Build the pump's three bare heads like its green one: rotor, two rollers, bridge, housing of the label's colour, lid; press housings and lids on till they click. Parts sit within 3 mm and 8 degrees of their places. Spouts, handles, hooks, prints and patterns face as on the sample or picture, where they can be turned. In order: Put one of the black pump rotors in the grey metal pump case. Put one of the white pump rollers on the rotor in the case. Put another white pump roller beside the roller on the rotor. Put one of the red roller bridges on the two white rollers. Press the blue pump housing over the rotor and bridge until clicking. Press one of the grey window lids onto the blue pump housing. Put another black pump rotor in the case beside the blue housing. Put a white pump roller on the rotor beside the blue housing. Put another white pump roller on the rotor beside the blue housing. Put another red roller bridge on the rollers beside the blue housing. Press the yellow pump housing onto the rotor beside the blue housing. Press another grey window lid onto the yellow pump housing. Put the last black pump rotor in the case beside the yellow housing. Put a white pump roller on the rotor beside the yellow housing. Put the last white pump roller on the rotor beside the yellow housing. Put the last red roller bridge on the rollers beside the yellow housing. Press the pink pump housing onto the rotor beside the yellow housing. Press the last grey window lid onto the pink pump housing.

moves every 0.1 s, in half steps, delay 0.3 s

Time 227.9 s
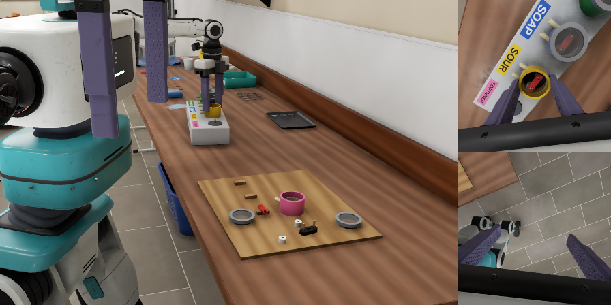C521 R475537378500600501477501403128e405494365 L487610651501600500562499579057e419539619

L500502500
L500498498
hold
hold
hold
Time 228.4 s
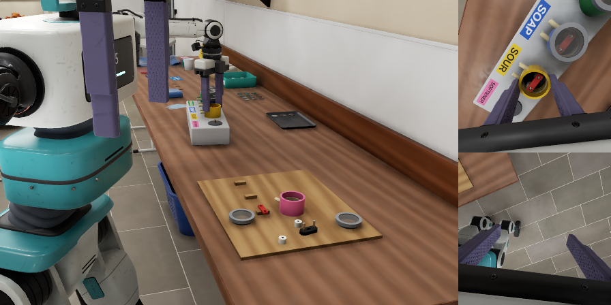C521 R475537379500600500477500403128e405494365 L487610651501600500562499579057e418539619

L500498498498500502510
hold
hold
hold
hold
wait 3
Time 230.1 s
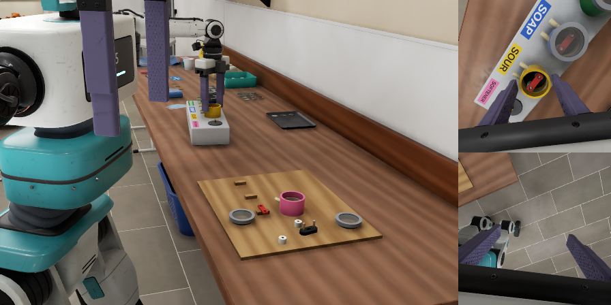C521 R475536379500600500477500403128e405494365 L487609651500600499562500579067e419539619

L530464433500504500500e506506502
L540484413500510500500
L546496405500514500500
L546500403500518500500
L546502403498520500500
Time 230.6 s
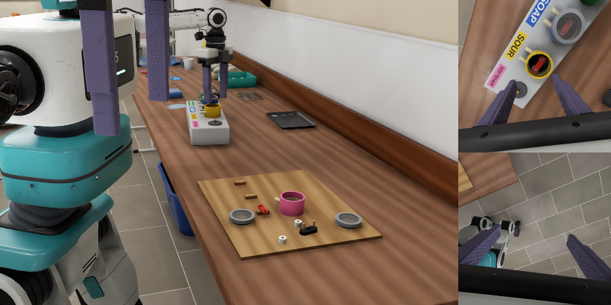C521 R475536379500600500477500403128e405494365 L492599640501600500564500577070e420538619

L544504405498522500500
L544506405498522500500
L546506403498522500500
L546508403498522500500
L542510403500522500500
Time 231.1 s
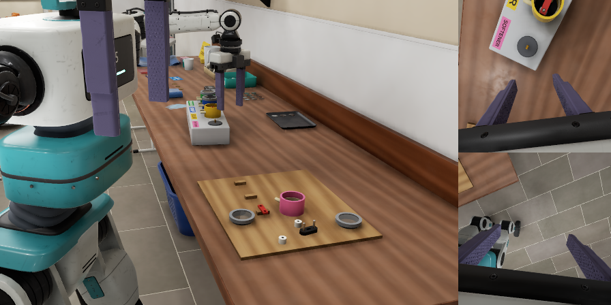C521 R475536379500600500477500403128e405494365 L504600613500600500577500564070e431538620

L534510401500522500500
L526510399498522500500
L517512398498522498500
L509512396498520498500
L503510394498520500500
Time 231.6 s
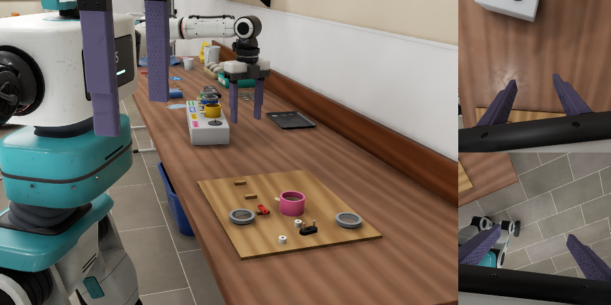C521 R475537379500600500477500403128e405494365 L515602585500600500589500546070e450540619

L497510394500522500500
L493510394500522500500e573508470
L491510396498522500500e575504462
L489510396498522500500
L489510394498522500500
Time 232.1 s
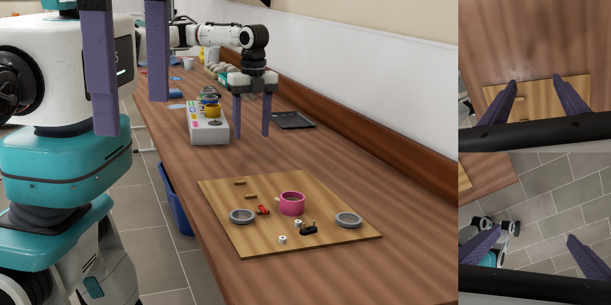C521 R475536379500600500477500403128e405493365 L516605553500600500597500524070e470543612

L489510394498522500500
L489510394500522500500
L489510394500522500500
L489510396498520500500e564506418
L489510396498518500500e558504411
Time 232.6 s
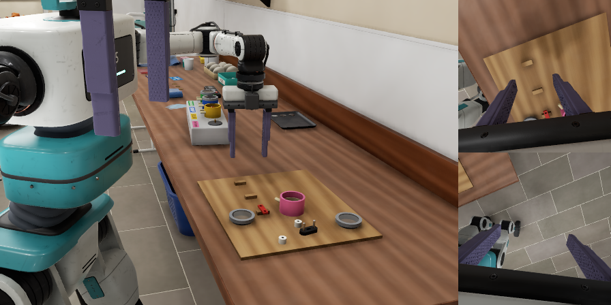C521 R475536379500600500477500403128e405494365 L513608527500600500600500505070e492546595

L489512396500514500500e552506409
L490520406500510500500
L492524420498506500500
L495528452
L498526484
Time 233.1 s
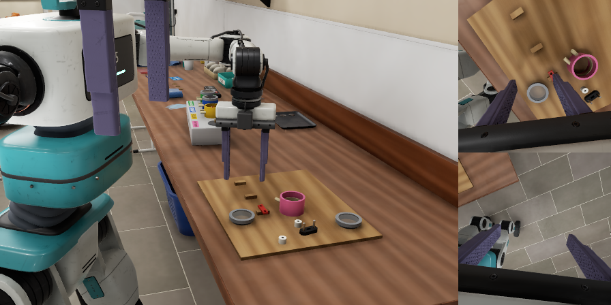C521 R475536379500600500477500403128e405494365 L510611498500600501599500489070e507549570

L500516498
hold
hold
hold
L500510500
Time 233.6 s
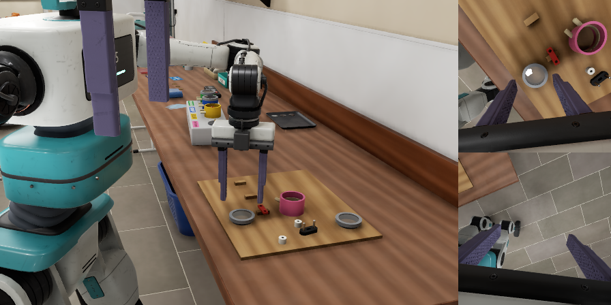C521 R475536379500600500477500403128e405494365 L509617489500600500599500487070e509552564

L500524500
L500538500
L502544500
L502536500
L500524500
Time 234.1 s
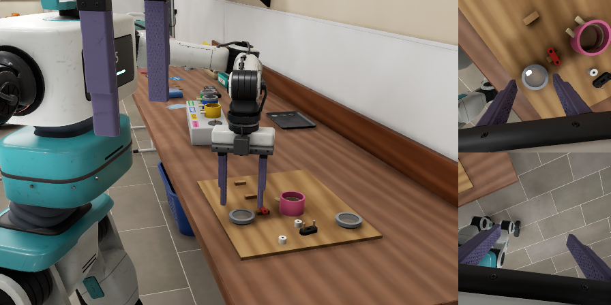C521 R475537379500600500477500403128e405494365 L509622489500600500599500487070e508554564

L500512500
hold
hold
L500500500500500500460
L500500500500500500460
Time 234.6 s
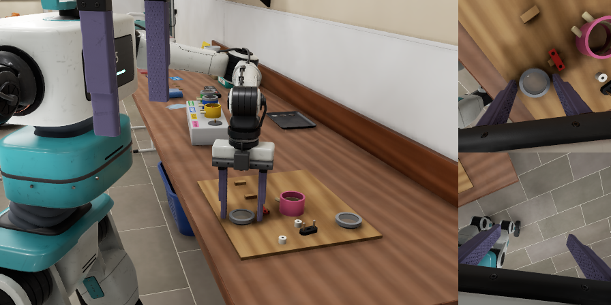C521 R475537379500600500477500403128e405494365 L509628489500600500599500487070e508557564

L500500500500500500460
L500498500500500500460
L500498500500500500490
L500500500500500500490
L500500500500500500490
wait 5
L500488500
L500470502
L500444512
